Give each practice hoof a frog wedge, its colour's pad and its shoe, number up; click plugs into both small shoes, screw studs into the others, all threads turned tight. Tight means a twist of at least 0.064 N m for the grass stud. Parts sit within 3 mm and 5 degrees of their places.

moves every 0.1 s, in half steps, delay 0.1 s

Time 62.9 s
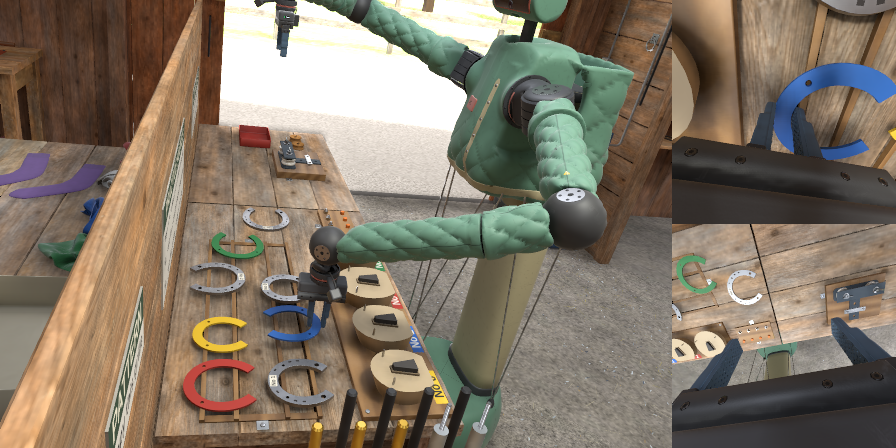C526 R465578700500600500480500598110e530542808 L517698509500600500401500490022e630595478

L530448501500402500500e517482494
L527452502500398500500
L528456500500398500500
L530462501500400500500
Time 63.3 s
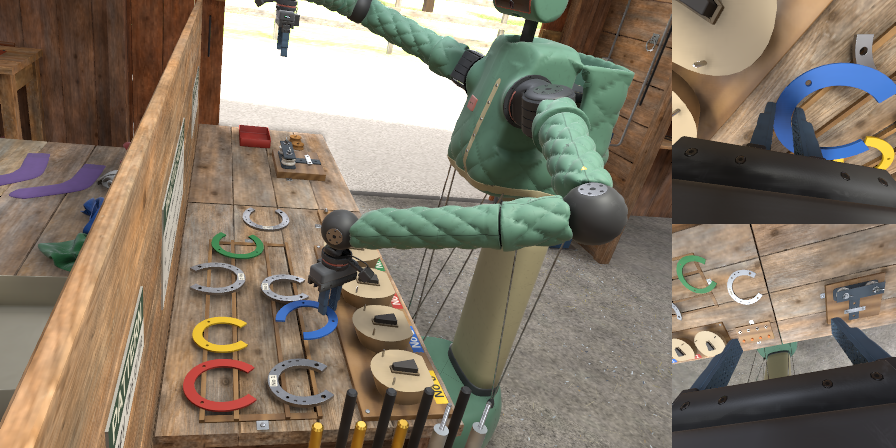C526 R465578700500600500480500598110e530542808 L522688509500600500431500428022e637590476

L530468501500398500500
L532478502498396499500
L530488501498398499500
L530494501499396502500e509498499
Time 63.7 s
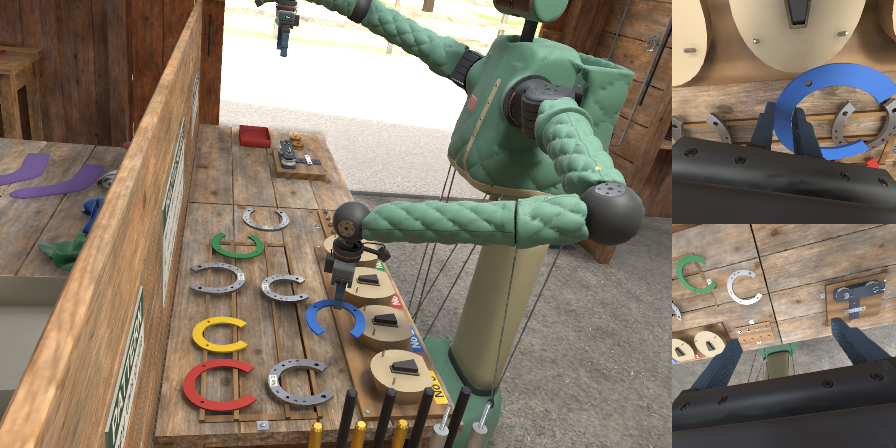C526 R465578700500600500480500598110e530542808 L528683508501600499498500400022e644588475

L530496501499396502500e509498499
L530496499497396501500e509498499
L530496501498396499500e509502499
L530496501500398500500e509500499
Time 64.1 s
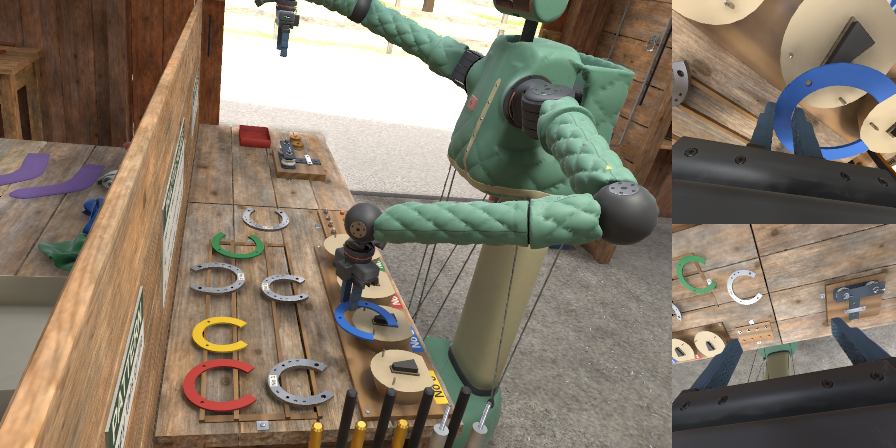C526 R465578700500600500480500598110e530542808 L534683508500600499566499425022e649587474

L530496501500400500500e509500499
L528498500499408502500e506500500
L521506502500428500500
L514514502500454500500
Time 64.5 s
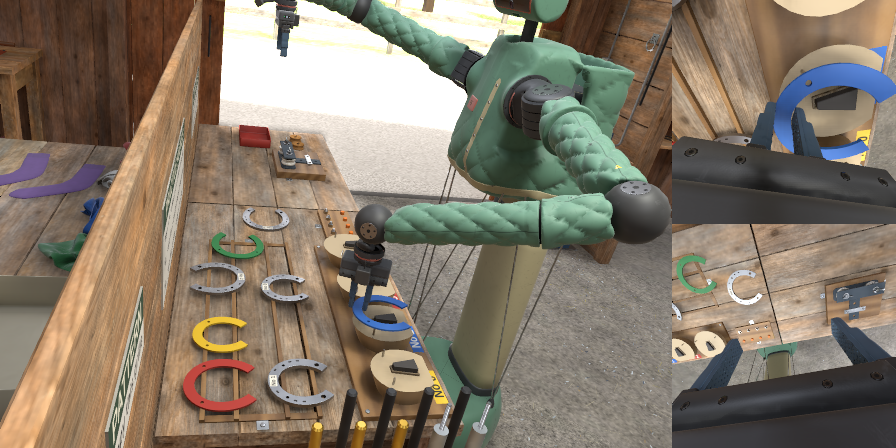C526 R465578700500600500480500598110e530542808 L540683508500600499599500484022e654586474

L507510503498476499500
hold
L501496503500498500500
hold
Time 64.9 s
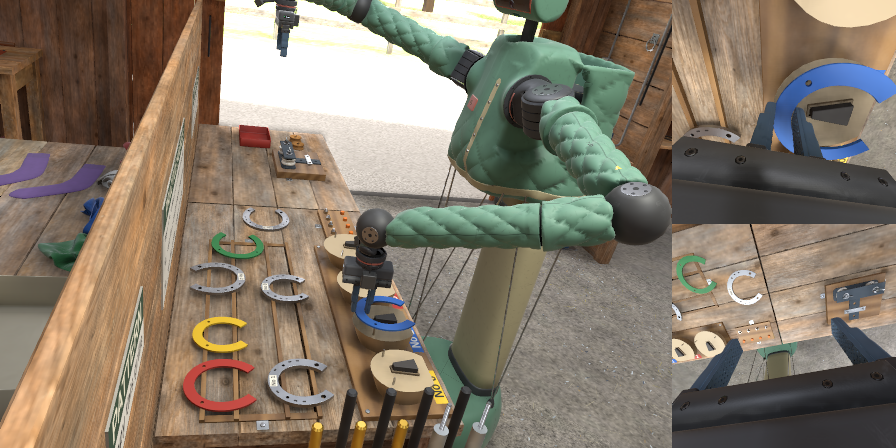C526 R465578700500600500480500598110e530542808 L541685508501600499600499500022e655586474

L502498501
L502508501
L502520501
L502526501
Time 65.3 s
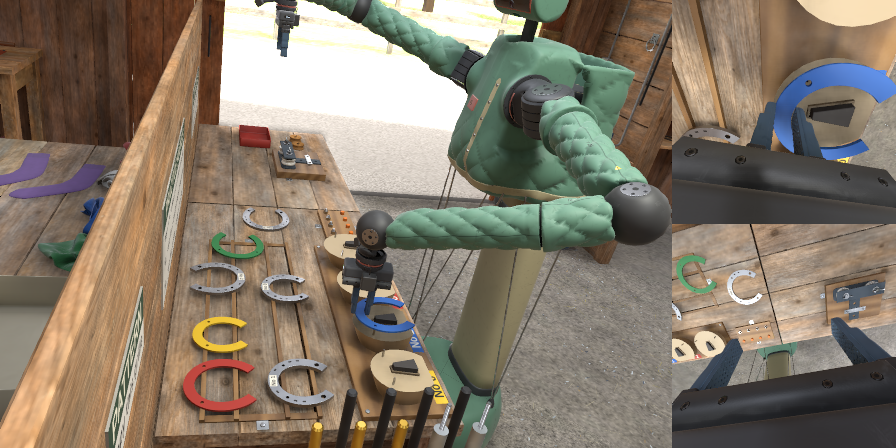C526 R465578700500600500480500598110e530542808 L541687508501600499600499500022e655586474

L502526501
L501514503
L501504503499500502500
L503498503
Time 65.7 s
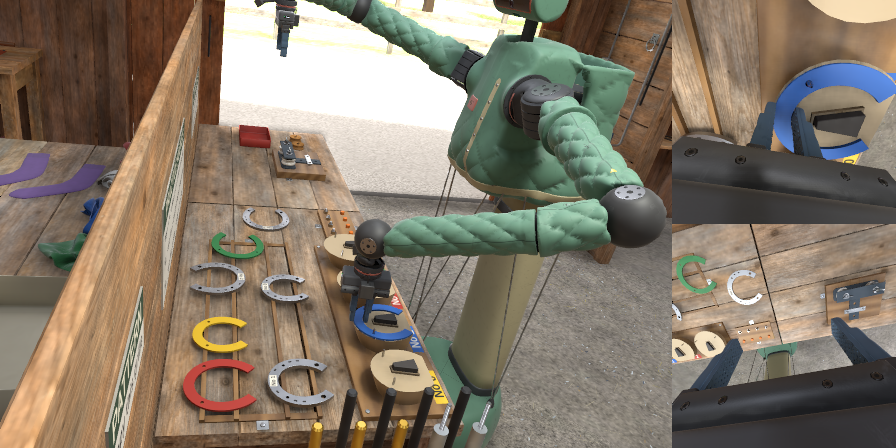C526 R465578700500600500480500598110e530542808 L541691508501600499600499500022e653588474

hold
L501498503500500500511
L501498503
hold
